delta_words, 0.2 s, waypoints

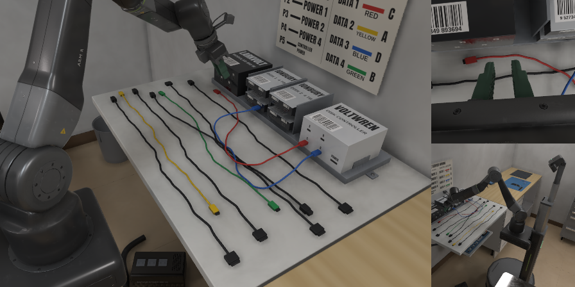R 26 464 1009, 38 90 22, 52 0 -86, 22. Base. Camera 575, 0 59 80, 100 -1 0

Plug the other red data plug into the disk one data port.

R left 15 down 27 away 42 tipaway 2 tipright 3 close 9 B500500500
